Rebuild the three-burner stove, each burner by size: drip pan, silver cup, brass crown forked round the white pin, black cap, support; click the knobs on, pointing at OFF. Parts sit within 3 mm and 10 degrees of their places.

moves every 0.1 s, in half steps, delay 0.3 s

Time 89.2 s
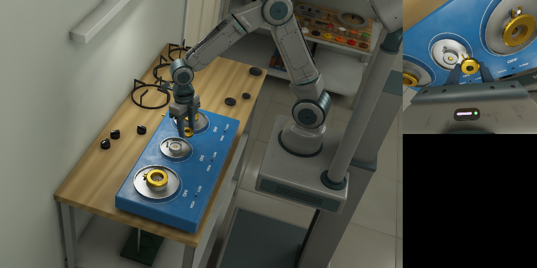C541 R516782564518598488557500582044e572673596

R493510493
hold
hold
hold
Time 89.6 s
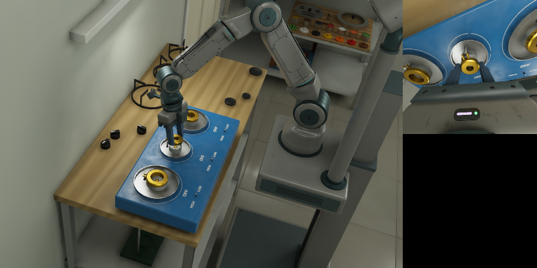C541 R510783558518598489553500585044e567677594

R502502500
R502504500498498500500
R502506500
R500508500
R500510500
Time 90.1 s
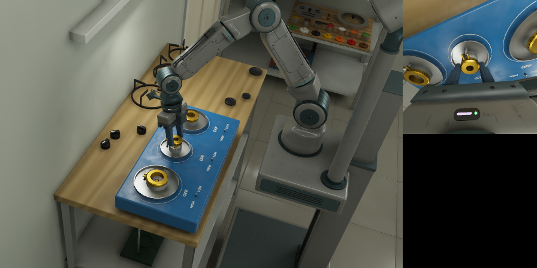C541 R511784558517598489553500585044e567677594

R500512500
R502512500
R502510500
R500506500
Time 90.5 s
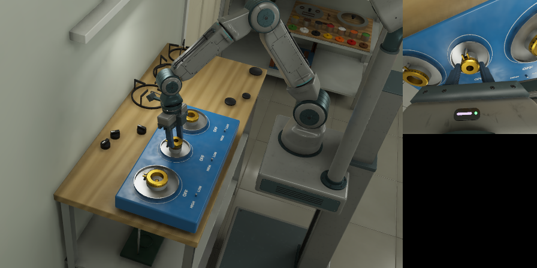C541 R511785558518598488552501585044e566677594

hold
hold
hold
R500500500500500500513
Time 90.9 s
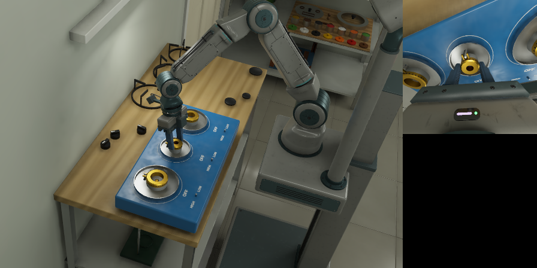C541 R511788558518598488552501585044e565678594

hold
hold
hold
R502498500
R502490500
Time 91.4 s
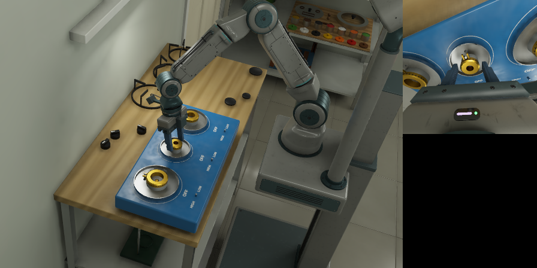C541 R511788558518598488552501585057e565678594

R502478502
R505472509
R514474519
R530484543502500500500
R546494569504498502500e550472525
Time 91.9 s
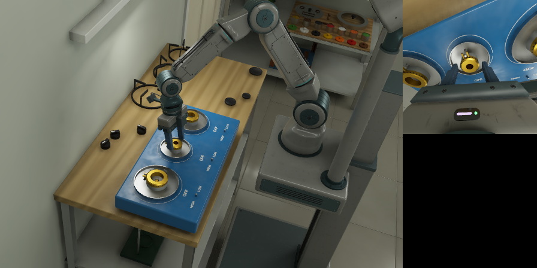C541 R511785558518598488552501585057e567677594

R561500592504500504500
R574500608504500504500
R579498614504500504500
R579500614504500504500
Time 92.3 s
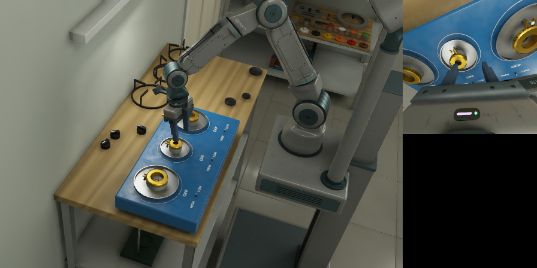C541 R518782569516598490552500586057e577671598

R579500616503500506500
R579500616503500506500
R579500614506500505500
R579500614506500505500
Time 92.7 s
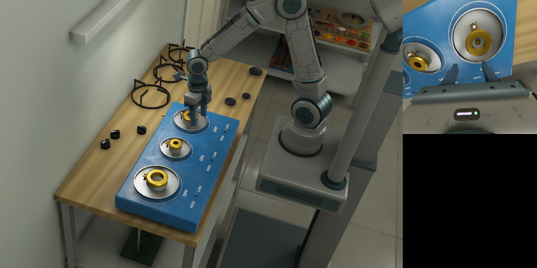C541 R534782592512599492552501585057e593664601

R577500616504500504500
R579500616504500504500
R579502616506500505500
R577508614506500505500
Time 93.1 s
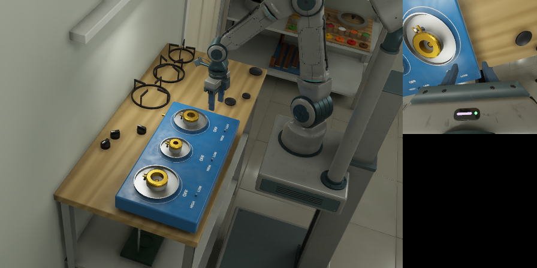C541 R550783617508600494552501585057e604661601

R579522614506500505500
R577540614504500504500e516516566
R572556607504500504500e514526584
R563566595504500504500
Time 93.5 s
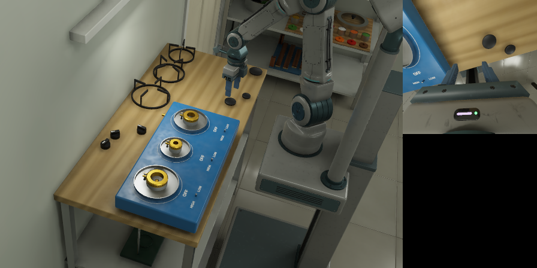C541 R566784640504600497552501585057e610661605

R546564569504500502500
R528554545
R512536523
R505520509502500500500
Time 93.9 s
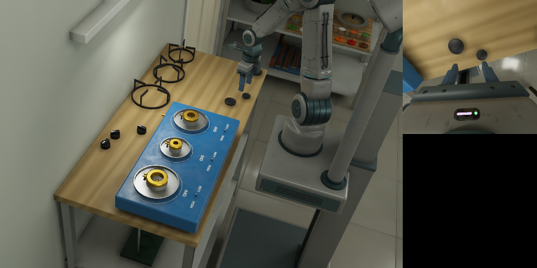C541 R579794660501600499552501585057e612665619

hold
hold
hold
R500504500500500500490
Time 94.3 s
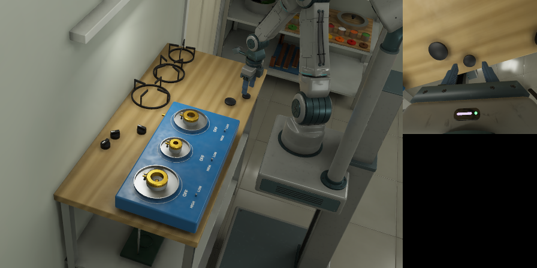C541 R583802666500600500552500585057e611670627

R500508500
R500516498
R498524498
R498528498
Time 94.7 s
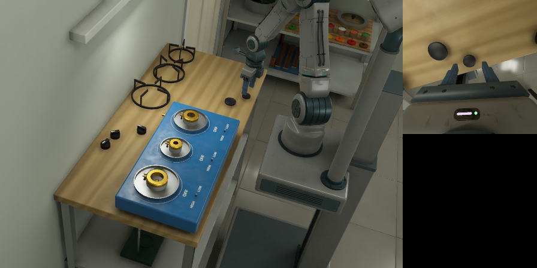C541 R583802666500600500552500585047e611670628

R500528500
R500520500500500502500
R500512500
hold
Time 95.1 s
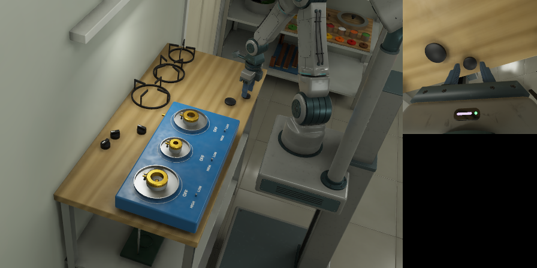C541 R582807666500600500552500585047e609672630

R500502500
hold
R500500500
R500500500500500500460
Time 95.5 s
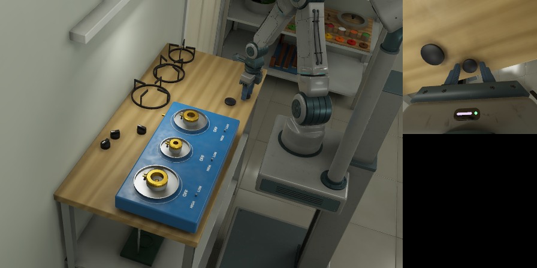C541 R582810666499600500552500585047e608674633

R500500500500500500460
R500500500500500500460
R500500500500500500490
R500500500500500500490
R500500500500500500490
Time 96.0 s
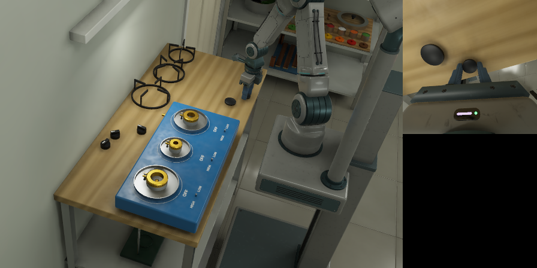C541 R582810666499600500552500585034e608674633

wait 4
R498490498
R495476493
R484448476
R470422455
R451404427
R435402405
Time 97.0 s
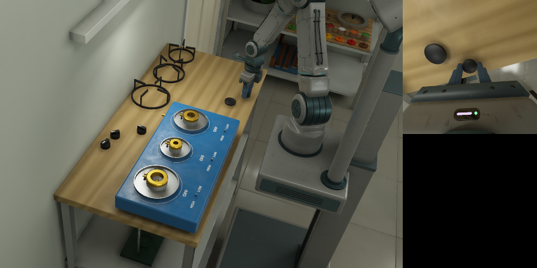C541 R581805664499600500552500585034e609671628

R424414390
R421430384498502500500
R419456382
R417480381
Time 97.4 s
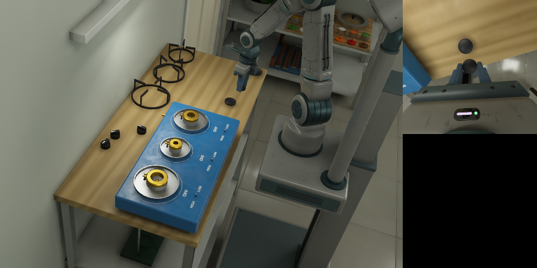C541 R571787649499600501552500585034e611663611

R417496381
R417502381
R417502381
R417502383e455510510
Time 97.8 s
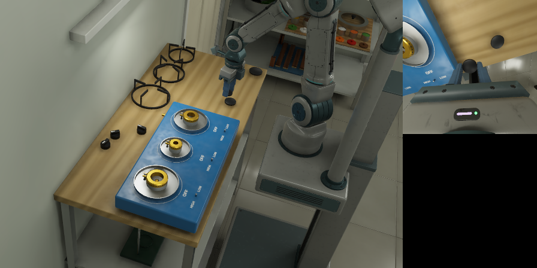C541 R553779621500600500553500585034e609659594

R417502381e445514513
R417500381498502500500e437518508
R417500381e428522501
R419500384e424526495
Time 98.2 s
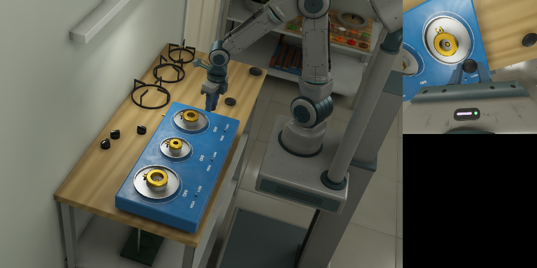C541 R536780597500600500553500585034e600661595

R422500388e423530488
R428500395e427532483
R442504416
R460508440
